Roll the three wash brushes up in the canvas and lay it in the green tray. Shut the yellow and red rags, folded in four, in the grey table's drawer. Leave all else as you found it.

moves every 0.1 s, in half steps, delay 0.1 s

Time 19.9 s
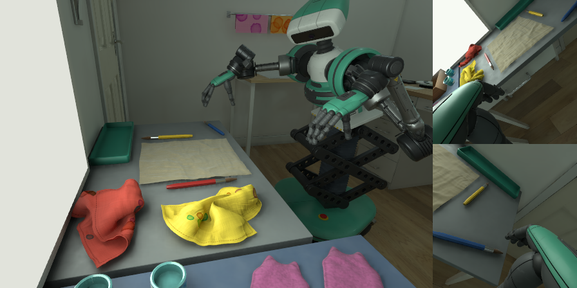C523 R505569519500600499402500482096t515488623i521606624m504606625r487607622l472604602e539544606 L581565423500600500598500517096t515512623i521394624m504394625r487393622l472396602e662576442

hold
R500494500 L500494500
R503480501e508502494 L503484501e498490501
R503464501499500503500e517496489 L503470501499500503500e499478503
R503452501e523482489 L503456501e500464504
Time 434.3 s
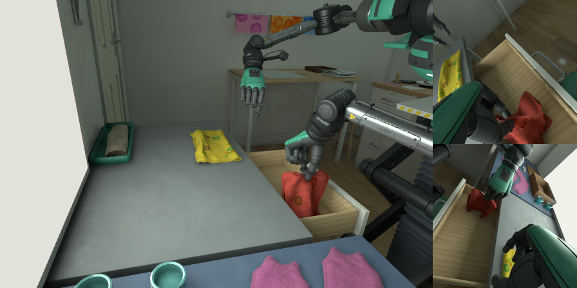C523 R535560460501600500496500400026t515518624i515575625m506544574r490540566l478539559e603487521 L560585400502600492522492403000t516462623i517446624m506455563r490457556l478458551e617542319

L496516515518500505500
L496516515515500504500
L497516517515498504500
L497518517513498505500
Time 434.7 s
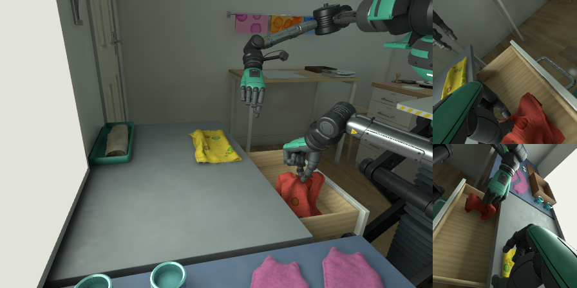C523 R535560460501600500496500400026t515518624i515575625m506544574r490540566l478539559e603487521 L559588404499600504523504403000t516462623i517446624m506455563r490457556l478458551e621544319

L496518515512500503500
L496518515512500503500
L496518515513500505500
L496518515513500505500
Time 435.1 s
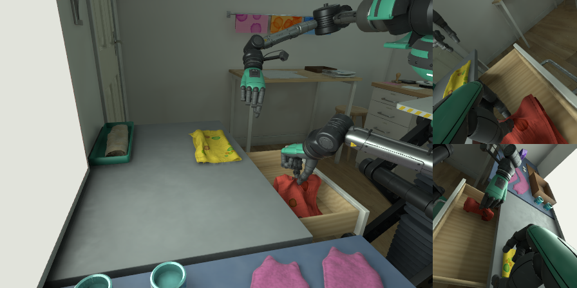C523 R535560460501600500496500400026t515518624i515575625m506544574r490540566l478539559e603487521 L558592408497599513523514404000t516462623i517446624m506455563r490457556l478458551e623546321

L496518515512500503500
L497518517512500503500
L499518516512500503500
L498518514515500504500
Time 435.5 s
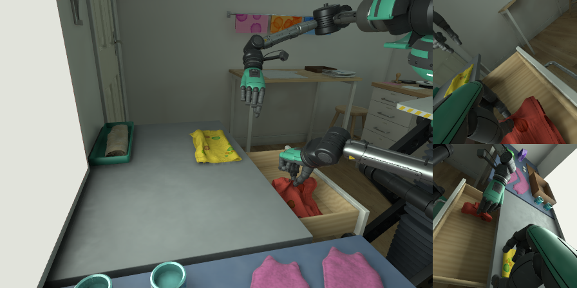C523 R535560460501600500496500400026t515518624i515575625m506544574r490540566l478539559e603487521 L557597412495597524522524406000t516462623i517446624m506455563r490457556l478458551e625548323

L496518515513500505500
L496520515512500503500
L497518517510500502500
L496518515510500502500
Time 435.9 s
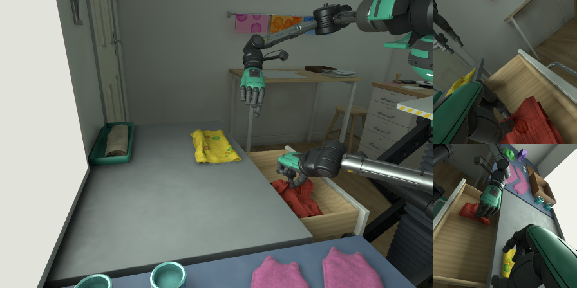C523 R535560460501600500496500400026t515518624i515575625m506544574r490540566l478539559e603487521 L556600415493595531522532408000t516462623i517446624m506455563r490457556l478458551e626549326

L496518515511500504500
L496518515511500504500
L497518517508500503500
L497516517508500503500
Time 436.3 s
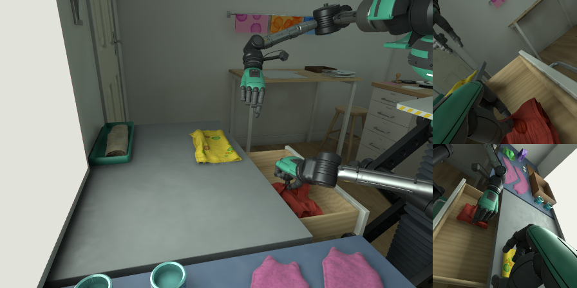C523 R535560460501600500496500400026t515518624i515575625m506544574r490540566l478539559e603487521 L555604419491592538521539410000t516462623i517446624m506455563r490457556l478458551e627551330

L497514512507500501500
L500510509505500502500
L500506504503500501500
hold
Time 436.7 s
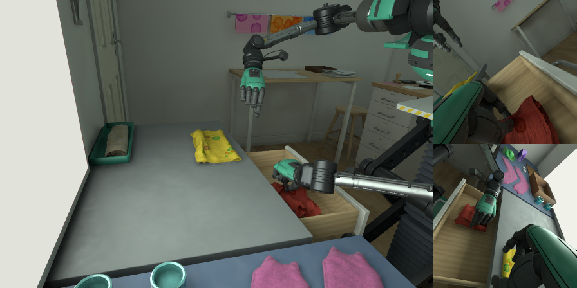C523 R535560460501600500496500400026t515518624i515575625m506544574r490540566l478539559e603487521 L555606421490591541520542412000t516462623i517446624m506455563r490457556l478458551e627551333

hold
hold
L500500500497500499500
L499500503492500497500
L498498505483500497500
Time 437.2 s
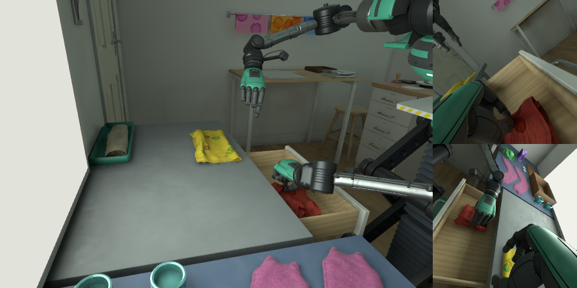C523 R535560460501600500496500400026t515518624i515575625m506544574r490540566l478539559e603487521 L555607421491592539521540411000t516462623i517446624m506455563r490457556l478458551e626551333

L499498507475500494500
L499498507472500494500
L498498510472500494500
L498500510471500494500
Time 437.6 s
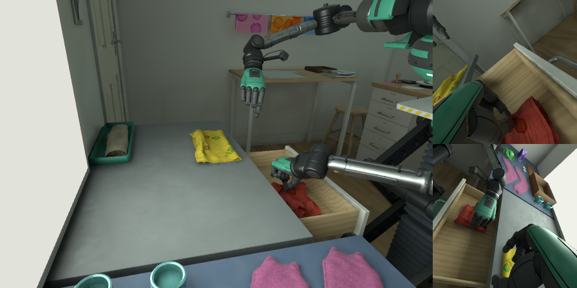C523 R535560460501600500496500400026t515518624i515575625m506544574r490540566l478539559e603487521 L555607422495598521522522405000t516462623i517446624m506455563r490457556l478458551e621548334

L498500510470500493500
L497498508470500493500
L497500508472500494500
L497502508472500494500
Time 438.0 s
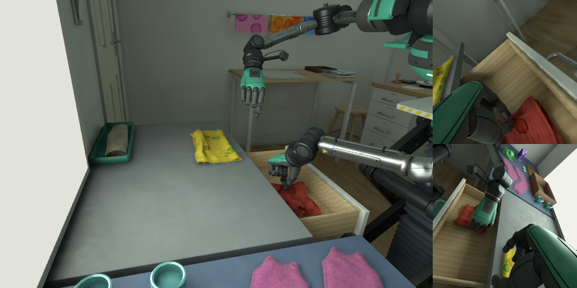C523 R535560460501600500496500400026t515518624i515575625m506544574r490540566l478539559e603487521 L554607423500600500523500403000t516462623i517446624m506455563r490457556l478458551e614545340

L500502509471500494500e459472531
L499500507470500493500e452464530
L496502506470500493500e451460533
L497502508471500492500e456460542
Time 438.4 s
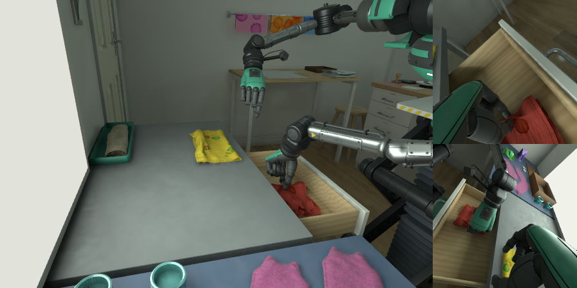C523 R535560460501600500496500400026t515518624i515575625m506544574r490540566l478539559e603487521 L554608424505598479522478405000t516462623i517446624m506455563r490457556l478458551e605539346

L499502507472500494500e463460547
L499502507472500494500e470460553
L499502507473500495500
L498500505480500496500
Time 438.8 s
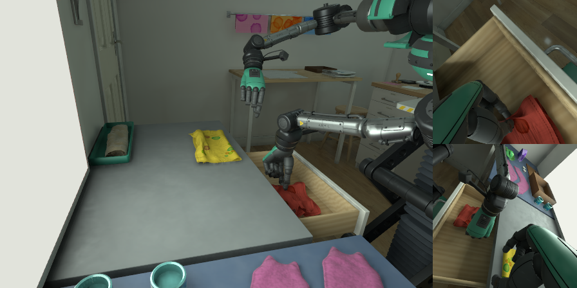C523 R535560460501600500496500400026t515518624i515575625m506544574r490540566l478539559e603487521 L554608425510591459521458412000t516463623i517447624m506455563r490457556l478458551e599531357

L499500503488500497500
hold
hold
hold
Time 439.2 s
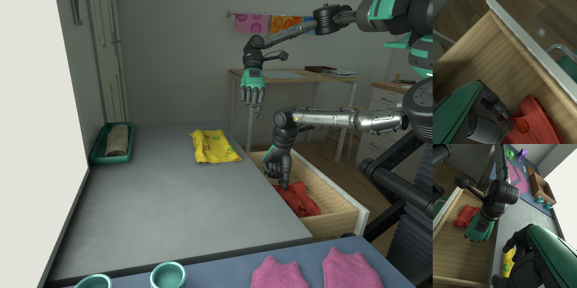C523 R535560460501600500496500400026t515518624i515575625m506544574r490540566l478539559e603487521 L554608425511588454520453414000t516463623i517447624m506455563r490457556l478458551e599529361

hold
Lt501486495i502513495m500500501r500500501
Lt500495498i500503498m500501505r500501504l501501503
Lt500506501i499491501m500501510r500502508l501502507
Lt499510501i498487501m500500507r500501506l500501505
Lt499511501i498487501m500500503l500501503
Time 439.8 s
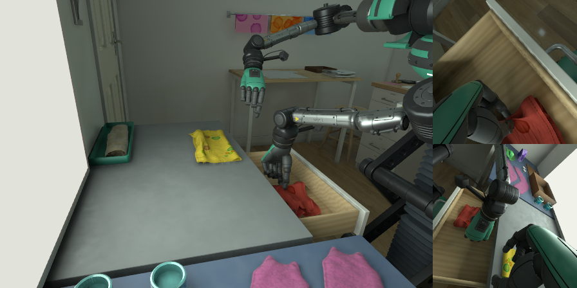C523 R535560460501600500496500400026t515518624i515575625m506544574r490540566l478539559e603487521 L554608425511588455520453414003t515467624i516440625m507457571r490459563l479460557e599529361

Lt500507501i499493501m500500502r500500502l500500502
Lt500502500m500500502r500500502
Ll500500502
Li500501500m500500502r500500502
Lr500501501l500501501
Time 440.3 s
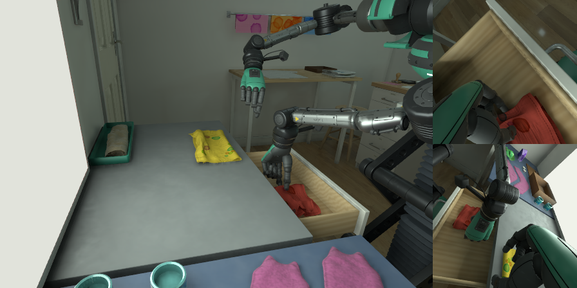C523 R535560460501600500496500400026t515518624i515575625m506544574r490540566l478539559e603487521 L554608425511588455520453414013t515473624i515433626m507457574r490459566l478461559e599529361

Lr500501501
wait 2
L499496507t500501500i500499500
L497490512503502501500t500503500i500498500
L495476518507502501500
L495466518511500504500e486490480
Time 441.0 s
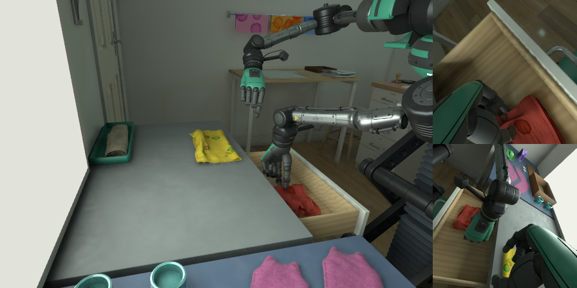C523 R535560460501600500496500400026t515518624i515575625m506544574r490540566l478539559e603487521 L554607427510589456520454413015t515474624i515432626m507457574r490460566l478461560e598529362

L498456510515498504500i500499500e481490456
L500450500520500504500e484496436
L502448490522500505500e486496427
L502448486522500505500t500502500i500497500e488490426
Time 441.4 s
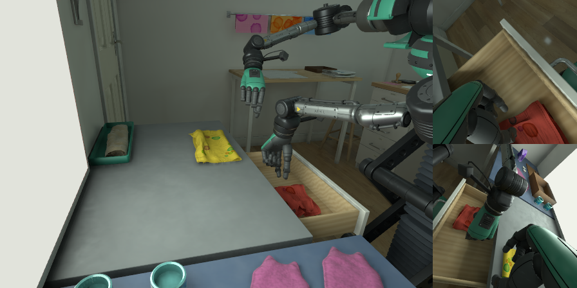C523 R535560460501600500496500400026t515518624i515575625m506544574r490540566l478539559e603487521 L553597429507594467521466408017t515476624i515431626m507457574r490460566l478461560e595527350

L503454474517498503500t500506500i500494500e493490430
L504462467512496501500
L504466458510496502500
L503468456508496503500
